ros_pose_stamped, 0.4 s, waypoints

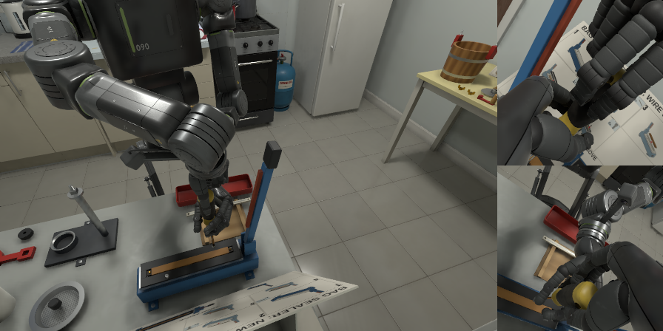R 542 -81 249, 18 -8 -98, -92 34 -19, 25, tips 15 25 124, 23 66 125, 6 65 125, -10 43 56, -22 42 51. L 558 -102 190, 65 -74 -17, -76 -66 0, 8, tips 15 -35 125, 23 -59 126, 6 -58 125, -10 -40 66, -21 -39 59. Base. Camera 877 -176 659, -63 38 -68, 52 85 -1
right_pose: {position: {x: 0.5421, y: -0.0815, z: 0.2487}, orientation: {x: -0.571, y: 0.816, z: -0.082, w: 0.050}}
right_gripper: {position: 0.0253}
right_thumb: {thumb_x: 0.0148, thumb_y: 0.0253, thumb_z: 0.1240}
right_index: {index_x: 0.0235, index_y: 0.0664, index_z: 0.1249}
right_middle: {middle_x: 0.0057, middle_y: 0.0648, middle_z: 0.1249}
right_ring: {ring_x: -0.0100, ring_y: 0.0433, ring_z: 0.0557}
right_little: {little_x: -0.0219, little_y: 0.0421, little_z: 0.0507}
left_pose: {position: {x: 0.5581, y: -0.1024, z: 0.1898}, orientation: {x: 0.697, y: -0.317, z: 0.584, w: 0.267}}
left_gripper: {position: 0.0082}
left_thumb: {thumb_x: 0.0150, thumb_y: -0.0351, thumb_z: 0.1248}
left_index: {index_x: 0.0235, index_y: -0.0586, index_z: 0.1255}
left_middle: {middle_x: 0.0064, middle_y: -0.0578, middle_z: 0.1254}
left_ring: {ring_x: -0.0098, ring_y: -0.0400, ring_z: 0.0658}
left_little: {little_x: -0.0215, little_y: -0.0392, little_z: 0.0593}
base: {forward: 0.0000, left: 0.0000, turn_left: 0.000}

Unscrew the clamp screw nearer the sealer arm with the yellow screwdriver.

right_pose: {position: {x: 0.5421, y: -0.0814, z: 0.2484}, orientation: {x: -0.536, y: 0.839, z: -0.085, w: 0.050}}
right_gripper: {position: 0.0281}
right_thumb: {thumb_x: 0.0147, thumb_y: 0.0237, thumb_z: 0.1239}
right_index: {index_x: 0.0234, index_y: 0.0674, index_z: 0.1248}
right_middle: {middle_x: 0.0053, middle_y: 0.0659, middle_z: 0.1249}
right_ring: {ring_x: -0.0103, ring_y: 0.0427, ring_z: 0.0559}
right_little: {little_x: -0.0215, little_y: 0.0421, little_z: 0.0506}
left_pose: {position: {x: 0.5583, y: -0.1022, z: 0.1897}, orientation: {x: 0.697, y: -0.317, z: 0.584, w: 0.267}}
left_gripper: {position: 0.0081}
left_thumb: {thumb_x: 0.0153, thumb_y: -0.0347, thumb_z: 0.1244}
left_index: {index_x: 0.0234, index_y: -0.0579, index_z: 0.1258}
left_middle: {middle_x: 0.0065, middle_y: -0.0580, middle_z: 0.1255}
left_ring: {ring_x: -0.0101, ring_y: -0.0401, ring_z: 0.0664}
left_little: {little_x: -0.0212, little_y: -0.0390, little_z: 0.0598}
